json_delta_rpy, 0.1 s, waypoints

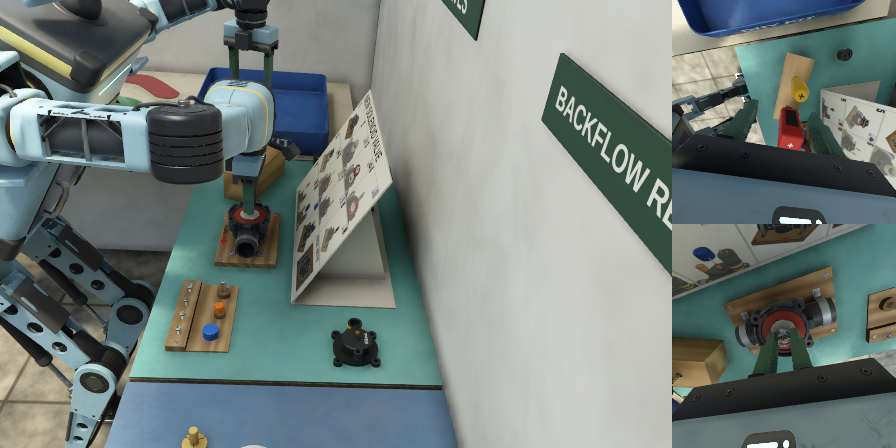R 428 -43 89, 0 0 -100, -2 -100 0, 18. L 389 234 250, 0 0 -100, 95 -32 0, 69. Base. Camera 580 -1047 703, 2 84 -54, 100 3 8

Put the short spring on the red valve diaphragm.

{"right": {"position": {"x": 0.0, "y": 0.0, "z": -5.0}, "rotation": {"roll": 0.2, "pitch": 0.1, "yaw": -0.3}, "grip": 0.13}, "left": {"position": {"x": 0.0, "y": -0.2, "z": -0.2}, "rotation": {"roll": 0.3, "pitch": 0.1, "yaw": -0.2}}, "base": {"forward": -0.1, "left": -0.2, "turn_left": 0.0}}
